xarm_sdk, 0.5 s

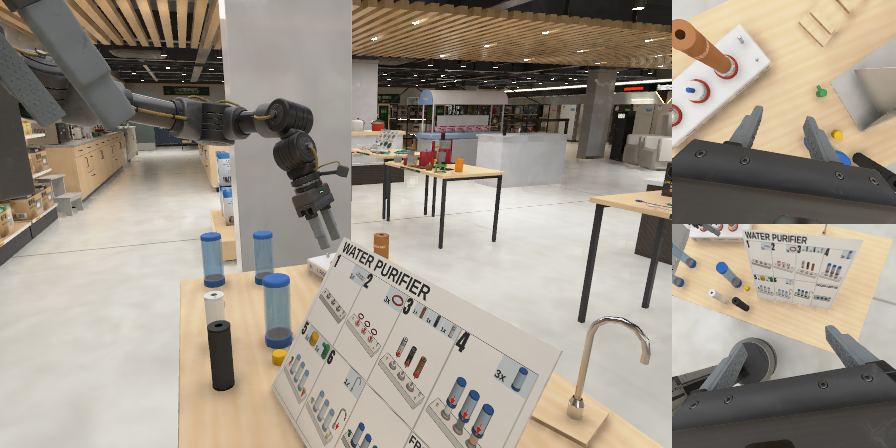R 538 -121 485, 21 46 -86, 91 -42 0, 110. L 563 493 205, 37 -2 -93, -9 -100 -2, 58. Base. Camera 797 -375 480, -24 94 -26, 97 24 0
right.set_servo_cartesian([538.2, -121.0, 485.4, 179.9, -30.4, 65.2])
right.set_gripper_position(850)
left.set_servo_cartesian([562.7, 492.8, 204.9, -178.8, -21.9, -5.7])
left.set_gripper_position(445)
base.move(0.0, 0.0, 0.0)

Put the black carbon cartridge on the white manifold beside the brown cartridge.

right.set_servo_cartesian([538.3, -121.1, 485.4, 179.9, -30.4, 65.2])
left.set_servo_cartesian([486.0, 355.6, 204.6, -180.9, -21.6, -28.2])
